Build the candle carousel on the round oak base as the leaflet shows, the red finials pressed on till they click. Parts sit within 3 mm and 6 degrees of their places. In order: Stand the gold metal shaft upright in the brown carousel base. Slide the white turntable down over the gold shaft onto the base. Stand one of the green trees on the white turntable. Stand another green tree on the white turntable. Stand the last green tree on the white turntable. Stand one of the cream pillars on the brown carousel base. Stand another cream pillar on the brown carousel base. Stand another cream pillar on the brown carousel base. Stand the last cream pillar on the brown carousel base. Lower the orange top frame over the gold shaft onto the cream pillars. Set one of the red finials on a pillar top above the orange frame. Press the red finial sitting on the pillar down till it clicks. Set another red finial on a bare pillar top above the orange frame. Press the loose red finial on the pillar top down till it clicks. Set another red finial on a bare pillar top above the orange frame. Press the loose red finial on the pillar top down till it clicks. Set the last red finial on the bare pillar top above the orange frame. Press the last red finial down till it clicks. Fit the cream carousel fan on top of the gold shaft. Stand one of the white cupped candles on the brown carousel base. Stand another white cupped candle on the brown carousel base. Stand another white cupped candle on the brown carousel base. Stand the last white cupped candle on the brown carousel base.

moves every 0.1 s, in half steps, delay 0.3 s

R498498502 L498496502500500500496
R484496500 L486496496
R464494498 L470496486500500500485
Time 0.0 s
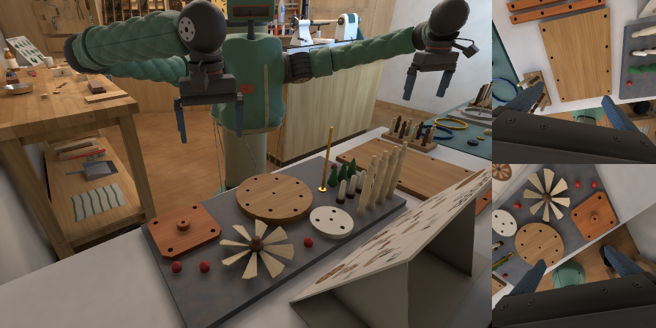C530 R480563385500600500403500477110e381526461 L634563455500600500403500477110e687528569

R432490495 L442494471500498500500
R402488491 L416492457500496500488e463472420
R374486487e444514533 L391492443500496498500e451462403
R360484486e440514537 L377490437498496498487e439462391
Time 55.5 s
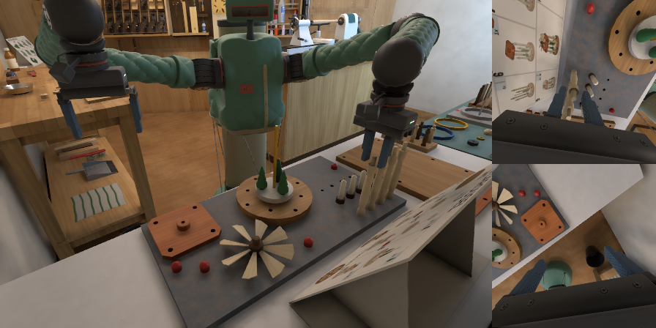C530 R427557379500600500403500477110e355532479 L572579384501600500444500583025e632519497

hold
L502480502
L498460504
L484446510
L462444516e466482486
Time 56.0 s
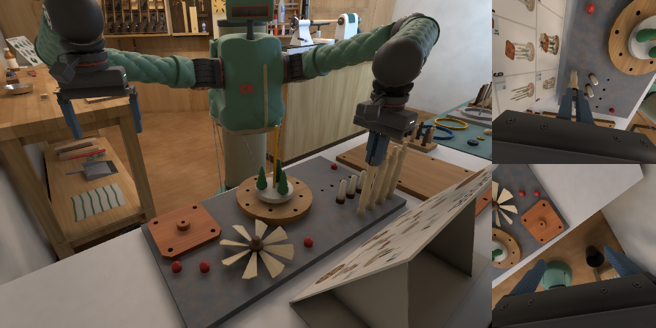C530 R427557379500600500403500477110e355532479 L572579384501600500444500583009e632519497

L430452527e458478484
L402460537e452480480
L388470543e448486477
L386474543e444488475
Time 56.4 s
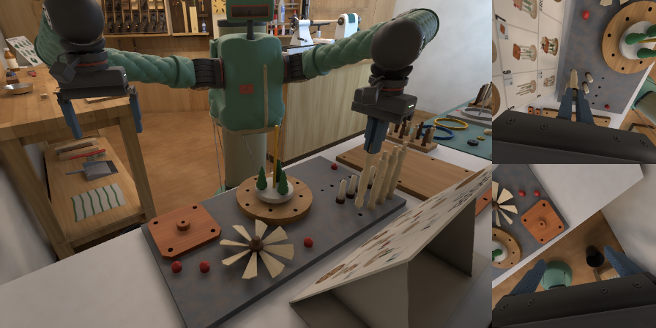C530 R427557379500600500403500477110e354532479 L567569386500600500443500583009e628513497

L402484537e450494475
L426496529e458502476
L462514516e474514480
L486526508e486522482
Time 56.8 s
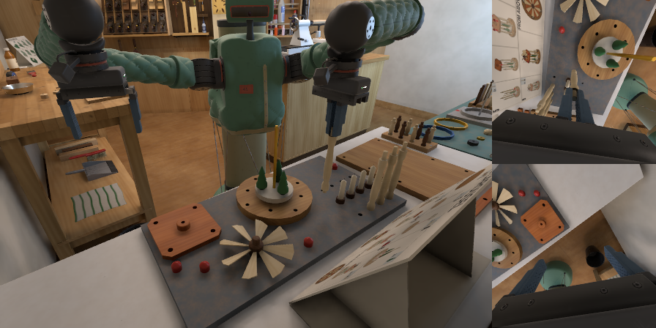C530 R427557379500600500403500477110e355532479 L543563394501600500444501583009e620508495

L498526504
L502516504
L500504504
hold
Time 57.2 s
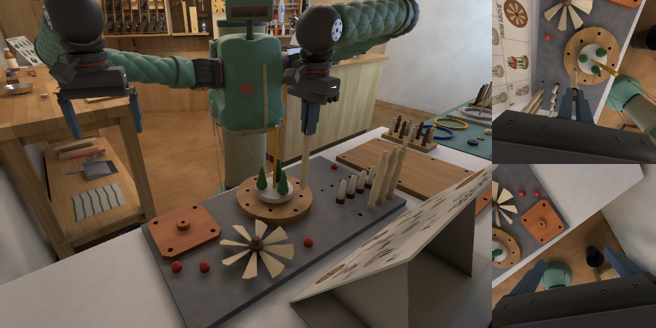C530 R427557379500600500403500477110e355532478 L536567397501600500443500582009e619509494

hold
hold
hold
hold
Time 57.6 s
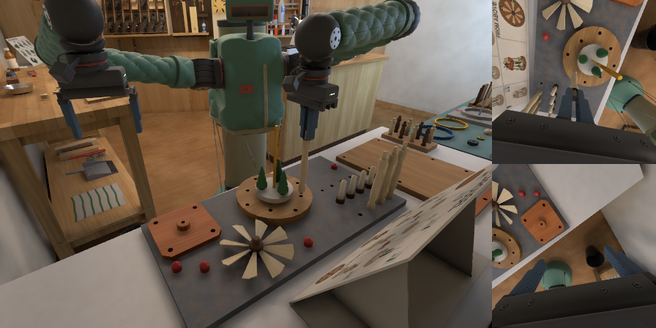C530 R427557379500600500403500477110e355532479 L535568397501600500444500583009e619509494

L502502504
L502508504
L500508504
L500506502
L502504502
L502506502
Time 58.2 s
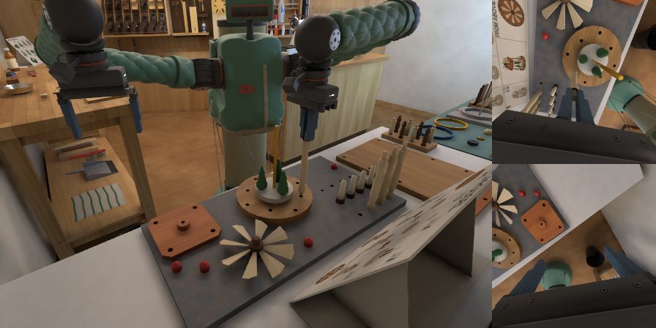C530 R427557379500600500403500477110e355532479 L536570397501600500444500583009e619510494

L502504504
L502504504
hold
hold
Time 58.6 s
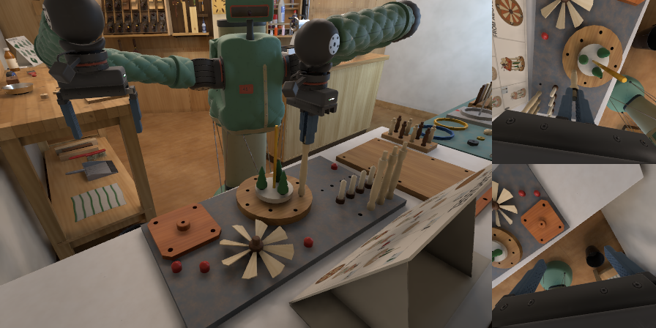C530 R427557379500600500403500477110e355532479 L536571397501600500444500583009e619511493

hold
L500502502
L500506502500500500522
L502506502
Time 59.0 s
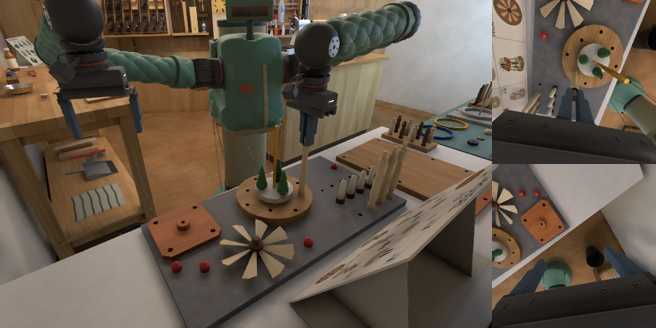C530 R427557379500600500403500477110e355532479 L536572397501600500444500583009e619511493

hold
hold
hold
hold
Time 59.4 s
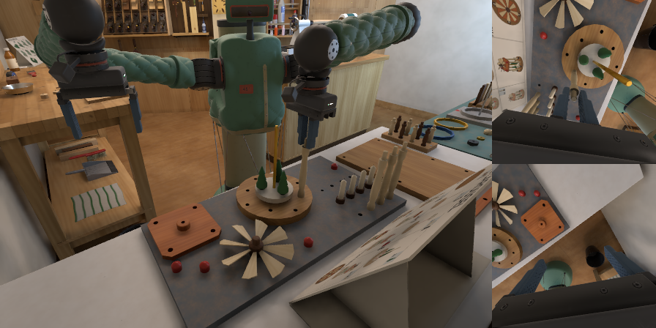C530 R427557379500600500403500477110e355532479 L536574397501600500444500583031e619512493

L502480502e484500492
L506464502e484494494
L526458500e496498498
L552468495e510506502
L588478489e528514510
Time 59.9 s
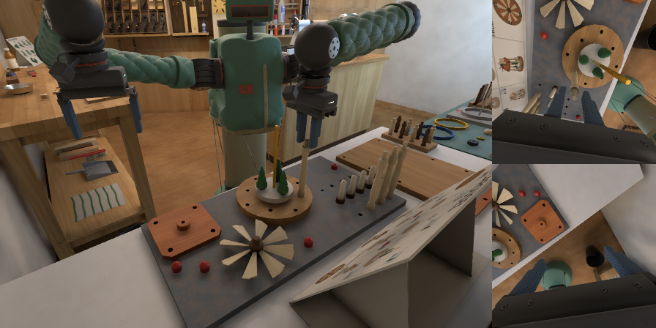C530 R427557379500600500403500477110e355532479 L536570397501600500443500583031e619510494

L614486485e540520514
L630490483e546524516
L630492485e542526514
L620494485500500500500e534526512
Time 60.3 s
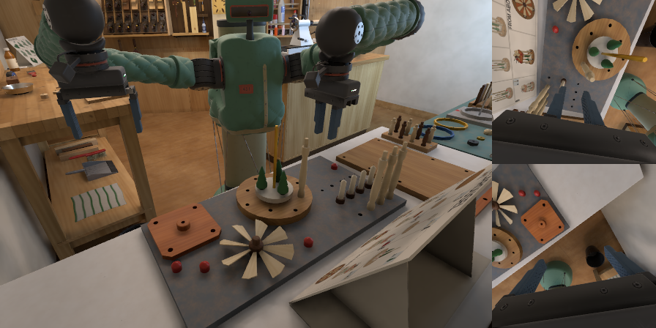C530 R427557379500600500403500477110e355532479 L552566394500600500444500583031e627510498

L596498487e522524504
L562508493e512522498
L534518498
L514520500
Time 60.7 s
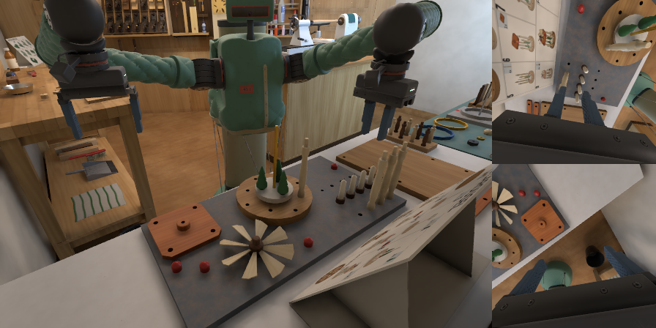C530 R427557379500600500403500477110e354532479 L576565390500600500444500583031e637513503

L506514502
L502506504
hold
hold
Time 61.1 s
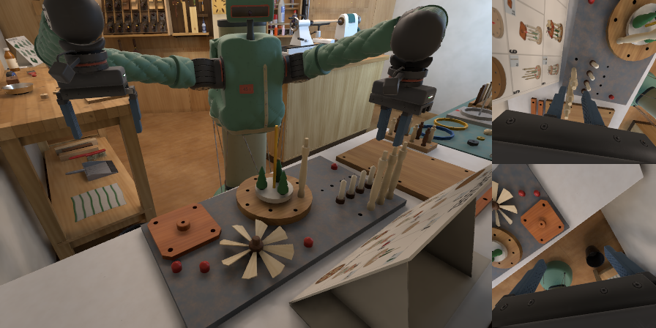C530 R427557379500600500403500477110e355532479 L581569390500600500444500583031e639515504

hold
hold
L502514502
L502530502500500502500
L502538502
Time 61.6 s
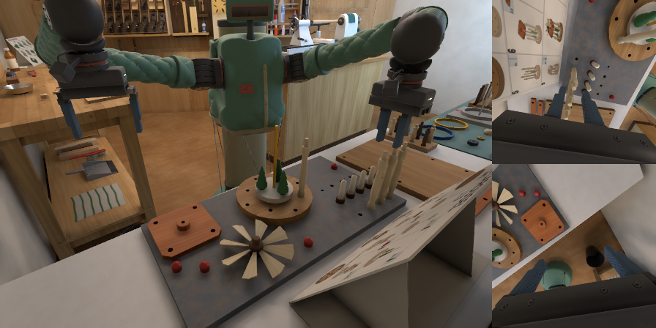C530 R427557379500600500403500477110e355532479 L581569390500600500444500583031e639515504

L500532504e492520484
L500526504
L500514504
hold
